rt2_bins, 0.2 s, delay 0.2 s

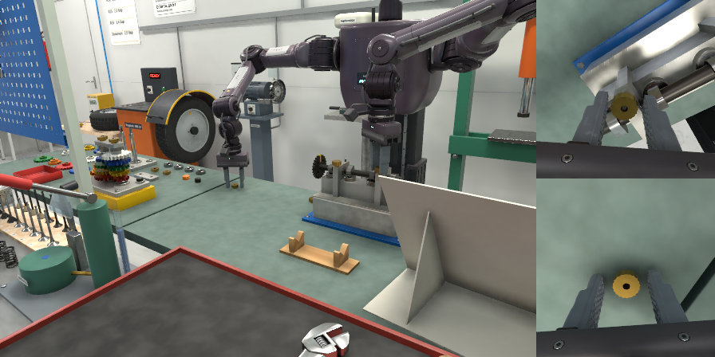R 321 -458 874, 1 0 -100, 50 -86 0, 42. L 386 117 1046, 0 1 -100, -60 -80 -1, 33. Base. Camera 1321 496 1360, -74 -59 -32, -61 79 -5

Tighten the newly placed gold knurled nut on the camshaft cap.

0 128 128 128 128 128 128 158 128 128 128 128 127 217 179 128 128 128
